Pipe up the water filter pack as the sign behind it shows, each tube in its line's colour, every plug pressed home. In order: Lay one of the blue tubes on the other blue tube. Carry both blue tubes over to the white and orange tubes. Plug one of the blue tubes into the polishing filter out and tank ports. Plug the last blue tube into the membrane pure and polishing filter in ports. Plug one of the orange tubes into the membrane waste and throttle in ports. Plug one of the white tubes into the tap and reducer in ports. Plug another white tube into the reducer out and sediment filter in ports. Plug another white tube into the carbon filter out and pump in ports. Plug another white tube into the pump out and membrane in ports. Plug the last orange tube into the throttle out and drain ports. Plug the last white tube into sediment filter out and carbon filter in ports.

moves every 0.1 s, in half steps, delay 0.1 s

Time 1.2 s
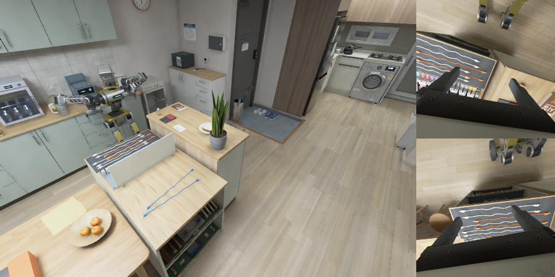C537 R242720613500600500560500580110e172673625 L307702668500600500560500580110e324660737

hold
R500506500 L500506500
R500520500e500518500 L500520500e500518500
R500534500e500536500 L500534500e500536500
R500538500e500542500 L500538500e498542500
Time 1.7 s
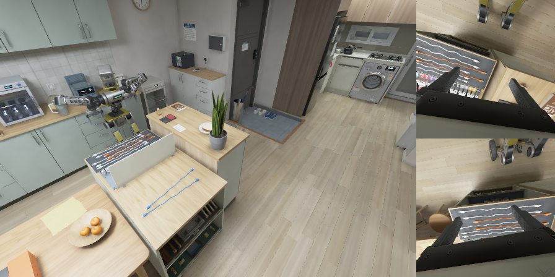C537 R242724613500600500560500580110e171677625 L307706668500600500560500580110e324664737

R500532500e500534500 L500532500e498534500
R500518500e500518500 L500518500e498520500
hold
hold
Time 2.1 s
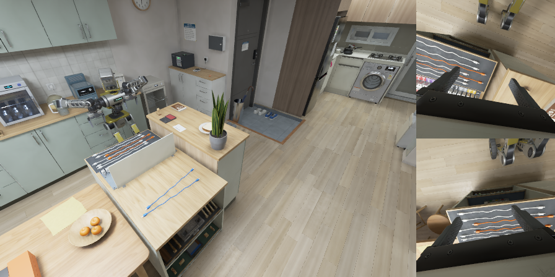C537 R242728613500600500560500580110e172681625 L307711668500600500560500580110e324668737

hold
hold
L521492532
L542484566
L551480580
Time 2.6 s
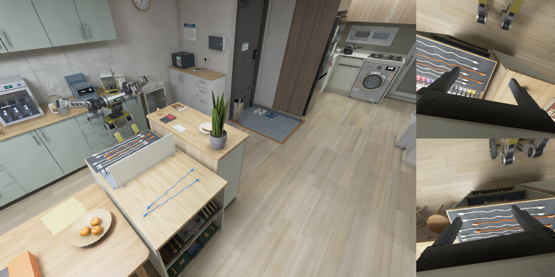C537 R242728613500600500560500580110e172681625 L310709673500600500560500580110e328668744

L549480580
L547480577e522498577
L547480577e519500577
L549480578e515506574
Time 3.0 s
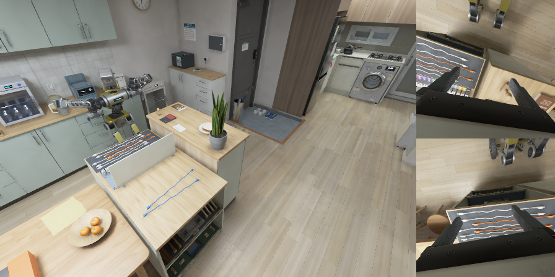C537 R242728613500600500560500580110e172681625 L320705690500600500560500580110e333668761

L546482573
L526490545
L509496514
hold
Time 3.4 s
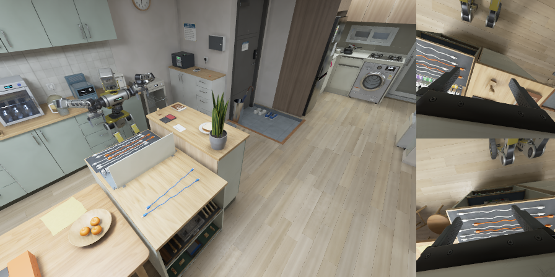C537 R243728614500600500560500580110e172682625 L328702702500600499560501580110e335670771

hold
hold
hold
R503502497499500498500
R508504494498498493500
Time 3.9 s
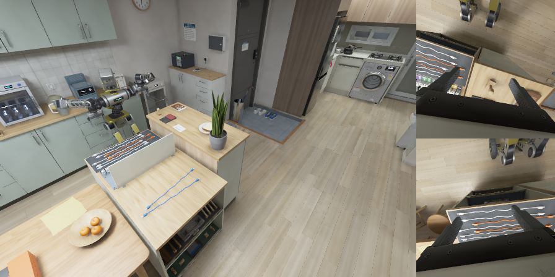C537 R243728613500600500560500580110e171682625 L328702702500600500560500580110e335670770

R514506493498498489500e494506501
R519508490497498487500e492506500
R522508487496498483500e492510500
R527510484495496480500e488516499
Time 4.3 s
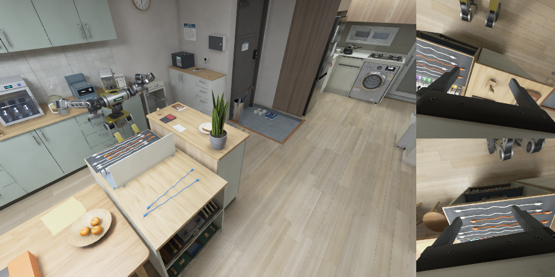C537 R246730611509600498559497581110e170684625 L328702702500600500560500580110e335670770

R531510483493494478500e488520499
R537510482492494473500e488522499
R542508481491494469500e486526499
R546504480488492466500e486528499
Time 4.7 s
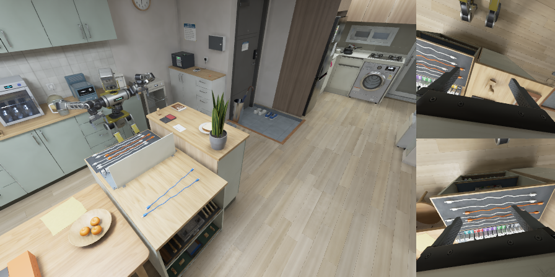C537 R253732607527596493555491583110e167688624 L328702702500600500560500580110e335670770

R552500482488490464500e488530497
R556496483487488462500e491534496
R561490486483486459500e491534496
R564482491482484456500e493538494
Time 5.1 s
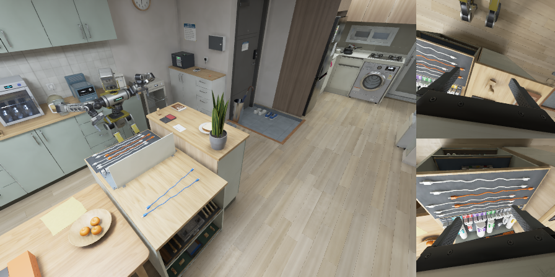C537 R264732603553584487544486589110e165695624 L328702702500600500560500580110e335670770

R566474498480484454500e496544493
R567466504479482452500e498544493
R568456510477480451500e500542492
R564444517473480448500e504534493
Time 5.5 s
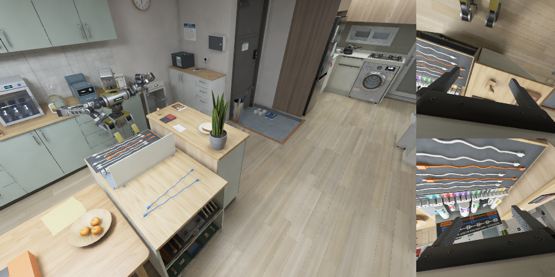C537 R279725603580559485527488596110e164704622 L328702702500600500560500580110e335670770

R556432524468482447500e506528493
R546420523462482445500e503520495
R529416517452484451500e500506498
R512418511444488460500e495494503
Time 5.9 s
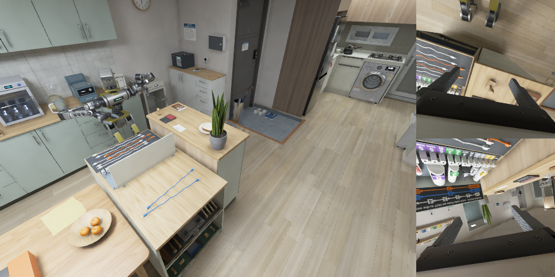C537 R290710608597520487512507599110e165709621 L328702702500600500560500580110e335670770

R501420515437486462500e495492503
R501416523425484461500
R507414531414484457500
R511418542410484454500e535544475
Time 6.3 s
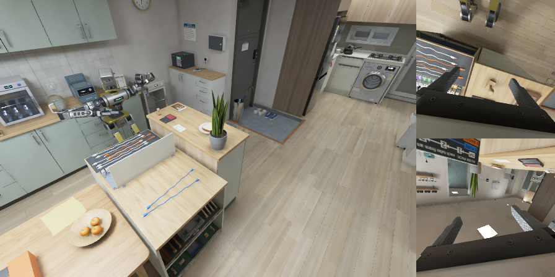C537 R291692612599487497510554584110e166711620 L328702702500600500560500580110e335670770

R512424552411486452500e546540472
R513434567409488449500e557528470
R513446581409490449500e562522472
R510456593407490449500e562510474
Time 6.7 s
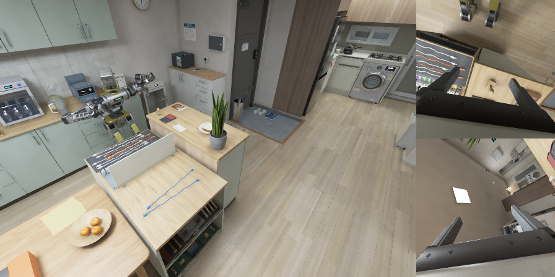C537 R294677625588460527530589534110e177718614 L328702702500600500560500580110e335670770

R506468602408488447500e570496476
R505482608408486445500e571488478
R504500610409486443500e568480482
R500514609411484443500e567468485
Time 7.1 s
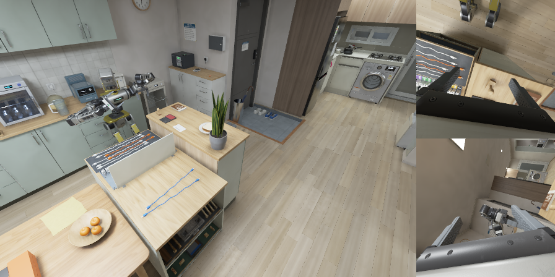C537 R295671647566460563564574479110e192715610 L328702702500600500560500580110e335670770

R498526602413480444500e564460491 Le500500500
R496540594413478444500e561450496
R497550582414474446500e555442501
R494558567418470449500e556442505
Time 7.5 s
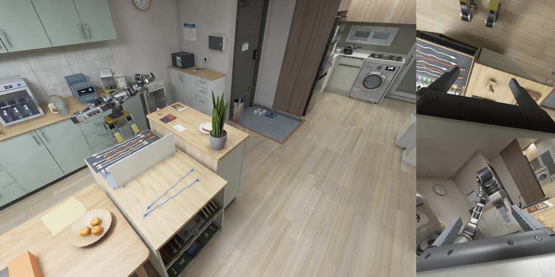C537 R295678669543490590590517459110e206705608 L328702702500600500560500580110e335670770

R495562548419468454500e549440510
R494566532422468456500e539432516
R496564516425466461500e534430521
R496560499427464468500e531432524
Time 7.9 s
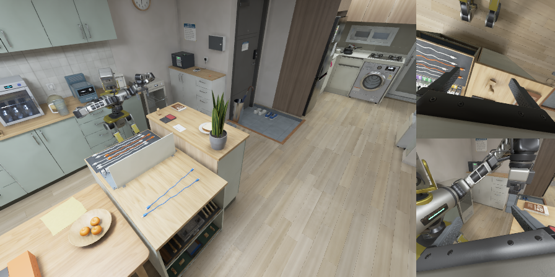C537 R294692678524535591594467488110e215691611 L328702702500600500560500580110e335670770

R496554483430464473500e524432528
R497546470433466478500e517436531
R495534462436468483500e515440532
R494524455441470488500e511444531
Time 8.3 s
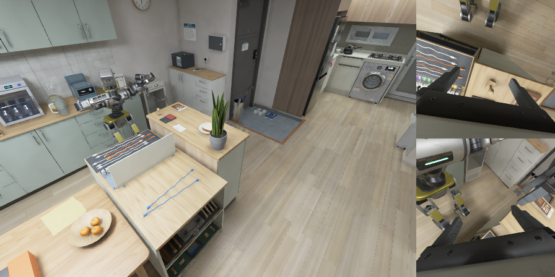C537 R293703674513573567583455533110e219677618 L328702702500600500560500580110e335670770

R495516452446472493500e508448533
R494508449450474496500e505452532
R494502449455478497500e501456531
R493494453459482498500e499462531
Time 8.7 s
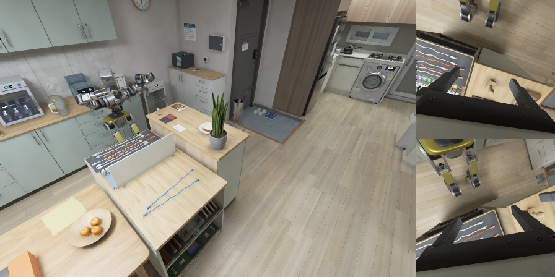C537 R292706663506594535571471565110e220667625 L328702702500600500560500580110e335670770

R492490457465484502500e499468529
R491488461468488503500e500472525
R492488467474490504500e499476520
R492490473481492504500e500482518
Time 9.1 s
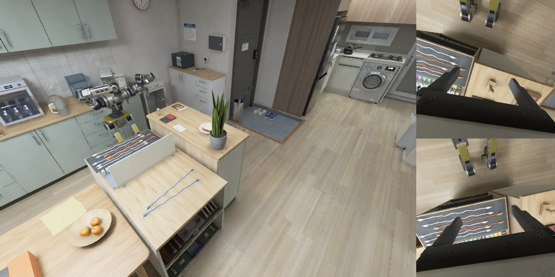C537 R290704654502599510563490577110e220661630 L328702702500600500560500580110e335670770

R495490480485494503500e499486514
R497492487489496502500
R499496494
R499500498498500500500
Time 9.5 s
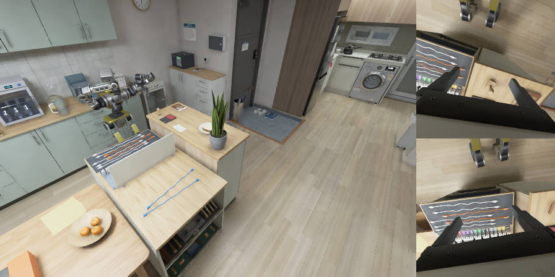C537 R289702650500600501560499580110e220659632 L328702702500600500560500580110e335670770

hold
R500500500
hold
B500500501
B500500505
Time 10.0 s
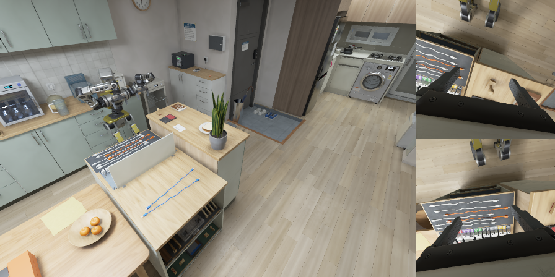C537 R289702650500600500560500580110e220659632 L328702702500600500560500580110e335670770

B500500511
B500500519
B500500527
L500500502 B499500534
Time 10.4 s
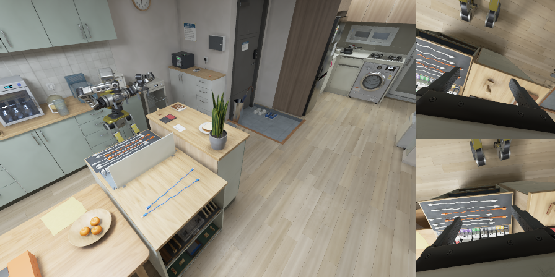C537 R292702653500600500557500582110e225659631 L329702706500600500557500582110e333670776

R501500502 B499500540
B499500546
B500500553
B500500558
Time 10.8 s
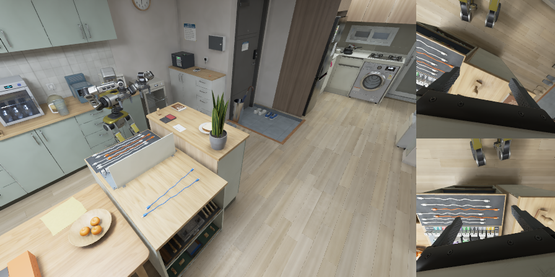C537 R302702662500600500546500589110e240659632 L332702719500600500546500589110e326670790

B499500563
L500500502 B499500568
L500500502500498500500 B499500572
R502500500 B499500576
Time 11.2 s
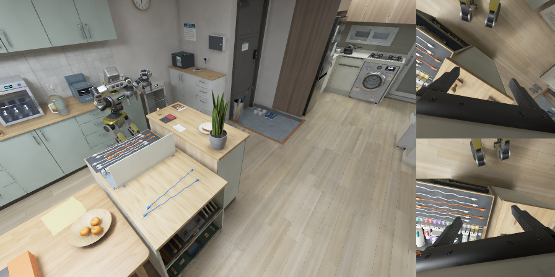C537 R315702677500600500527500596110e260659636 L332702740500600500527500596110e313670809

B499500579
B499500581
B499500582
B499500583
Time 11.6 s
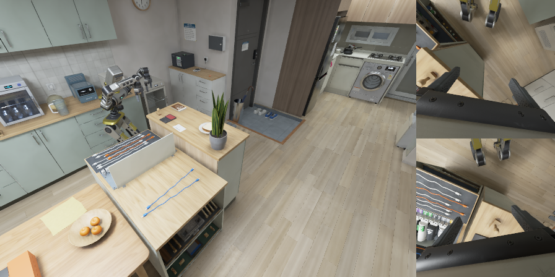C537 R326702699500600500503500600110e283659647 L328702764500600500503500600110e292670827

B499500584
B499500584
B499500582
B499500580
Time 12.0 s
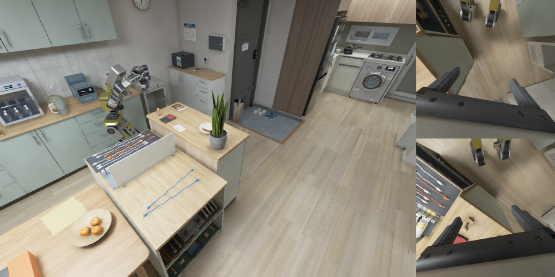C537 R331702725500600500478500598110e303659663 L317702788500600500477500597110e266670839

B499500578
B499500576
B499499572
B499499568
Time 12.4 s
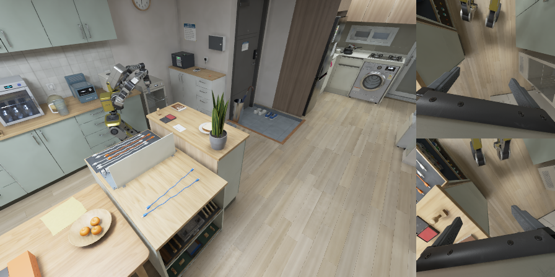C537 R330702749500600500456500590110e317659681 L302702807500600500455500589110e241670845

B499500563
B499500558
B500500553
R500500498 B500500547
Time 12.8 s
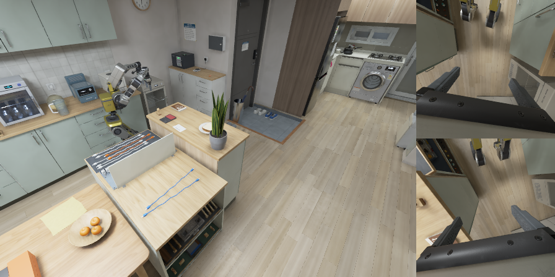C537 R326702767500600500440500580110e325659698 L286702819500600500439500580110e221670845

B500500540
B499500533
B499500526
R500500498 B500500519
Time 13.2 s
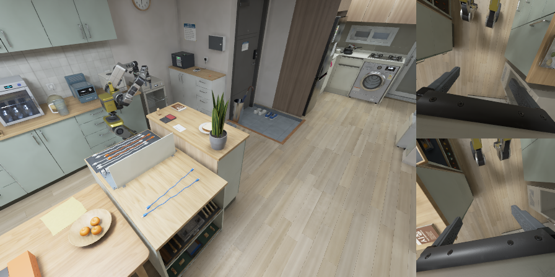C537 R321702778500600500431500572110e328659708 L276702825500600500431500572110e209670844

L502500499500502500500 B500500512
hold
R500500498
hold
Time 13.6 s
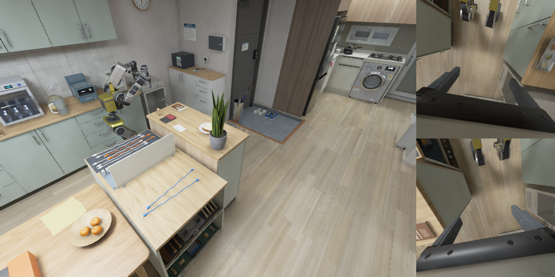C537 R320702781500600500429500570110e328659710 L274702826500600500429500571110e207670843

hold
hold
hold
B501500500
B504500500
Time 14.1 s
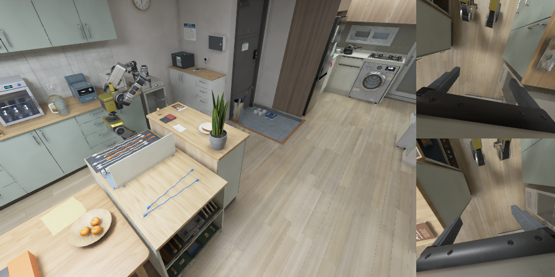C537 R320702781500600500429500570110e329659710 L274702826500600500429500571110e207670843

B509500499
B514500499
B520500499
B524500499
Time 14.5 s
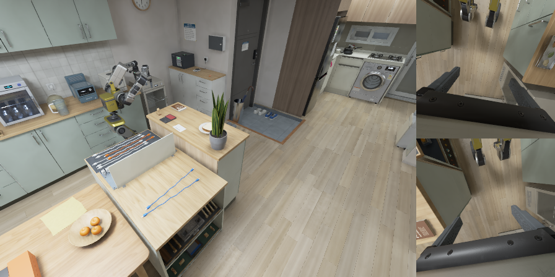C537 R324702784500600500429500571110e333659713 L278702830500600500429500571110e212670847

B529500498
B533500497
B537500497
B541500497
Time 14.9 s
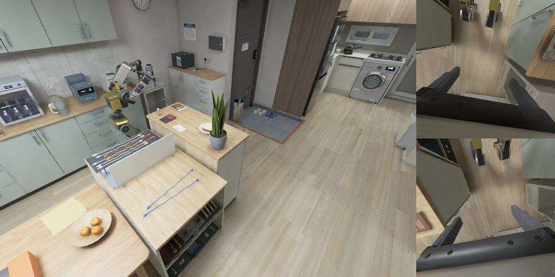C537 R334702794500600500430500571110e342659723 L289702840500600500430500571110e222670857

B545500497
B549500497
B553500497
B556500496
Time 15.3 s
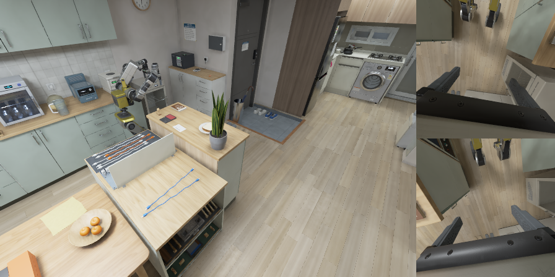C537 R350702807500600500430500572110e357659736 L305702854500600500430500572110e238670872

B559499496
B562499496
B565500496
B567500495
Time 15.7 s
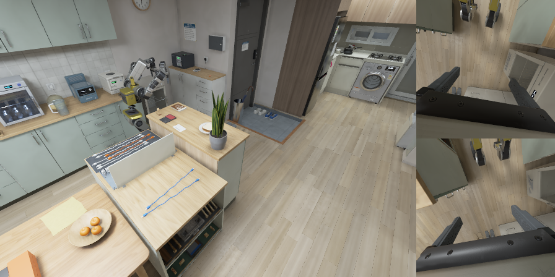C537 R370702825500600500431500573110e376659754 L325702872500600500431500573110e259670891

B569500495
B571500495
B573500495
B574499495
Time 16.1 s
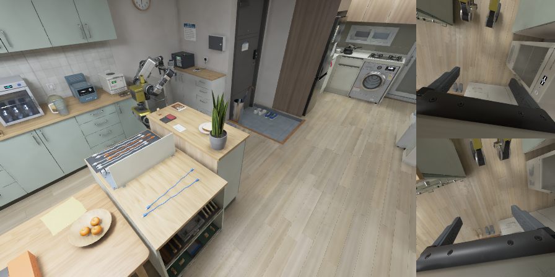C537 R393702845500600500432500574110e398659773 L349702893500600500433500574110e284670912

B574499495
B574500495
B575500495
B575500495
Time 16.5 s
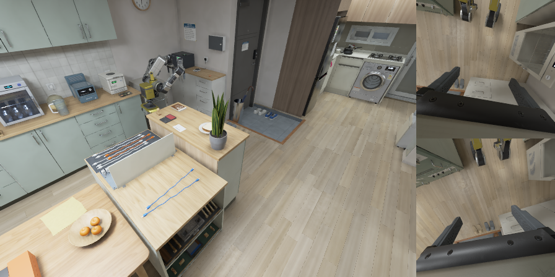C537 R418702865500600500434500575110e422659794 L375702914500600500434500575110e309670934

B575500495
B574500495
B573499496
B571499496
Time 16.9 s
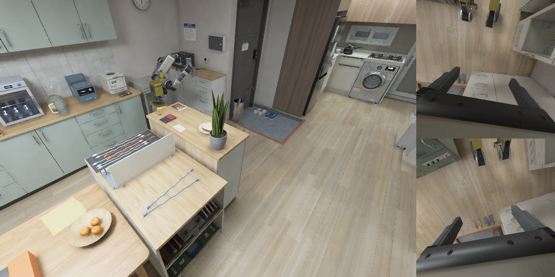C537 R443702885500600500435500576110e446659814 L400702934500600500435500576110e335670956

B569500495
B567500495
B565500496
B563500496
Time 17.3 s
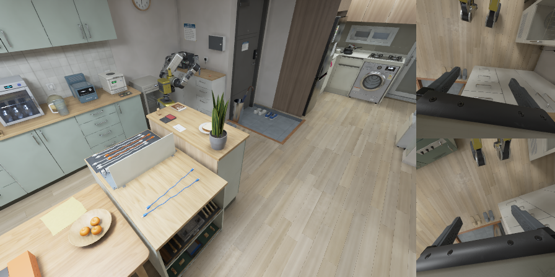C537 R466702903500600500436500577110e468659831 L424702953500600500436500577110e359670975

B560500496
B557499496
B553499496
B550500497
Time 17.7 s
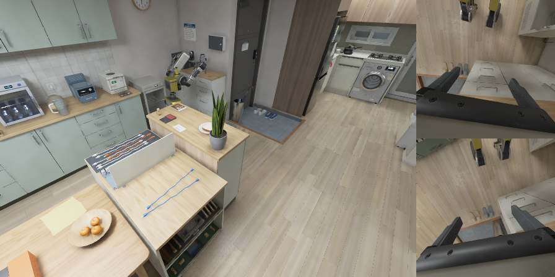C537 R486702918500600500437500577110e487659846 L445702968500600500437500577110e380670991

B546500497
B542500497
B538500497
B533500498
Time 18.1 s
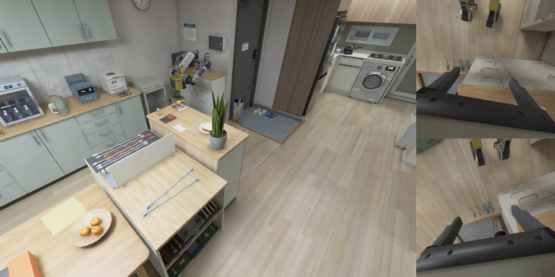C537 R501702928500600500437500578110e501659857 L460702979500600500437500578110e396670999

B529500498
B525500498
B520500499
B515500499
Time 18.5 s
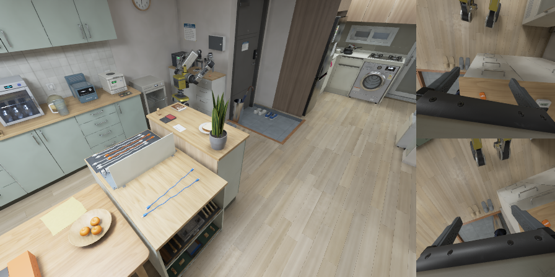C537 R510702935500600500438500578110e510659864 L469702986500600500438500578110e405670999

B510500499
B505500500
hold
hold
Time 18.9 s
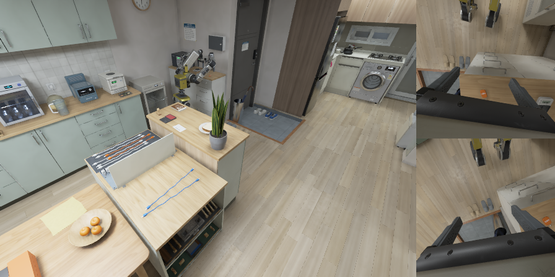C537 R512702937500600500438500578110e512659865 L471702988500600500438500578110e407670999

hold
hold
hold
B501500495
B501500487
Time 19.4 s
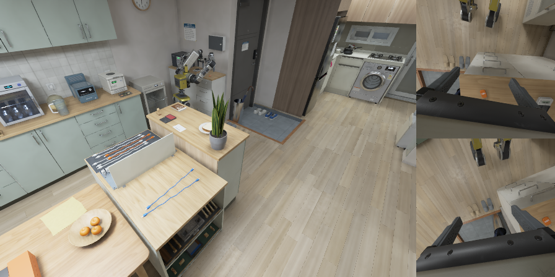C537 R512702936500600500438500579110e512659865 L472702987500600500438500579110e408670999

B502500477
R500500498 B504500468
L502500499 B505500459
B506500451
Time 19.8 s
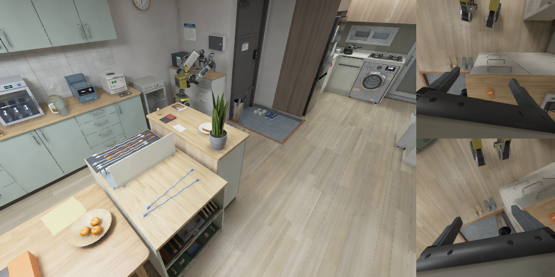C537 R516702928500600500446500584110e509659857 L481702983500600500446500584110e419670999

R500500498 B506500444
B507499438
B508499432
B508499427
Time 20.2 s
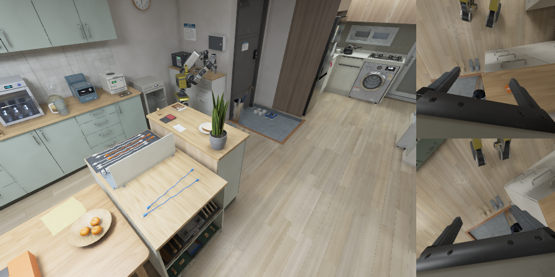C537 R522702910500600500462500592110e502659842 L497702971500600500462500593110e442670999

B509500423
B509500421
B509499420
L500500498 B509499419
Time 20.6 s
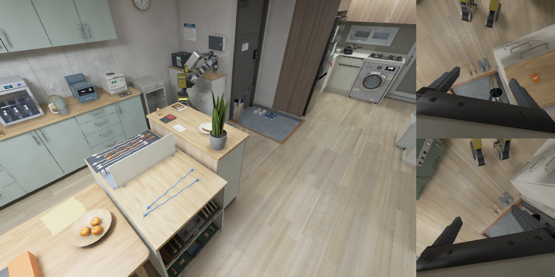C537 R524702887500600500485500599110e489659825 L515702952500600500485500599110e471670999

B509499420
B509499422
R500500500 B508499425
B508500429
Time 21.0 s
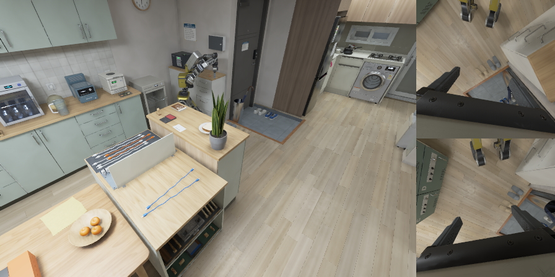C537 R521702864500600500509500600110e472659812 L527702928500600500509500600110e497670990

B507500434
L500500502 B507500440
B506500447
B505500454
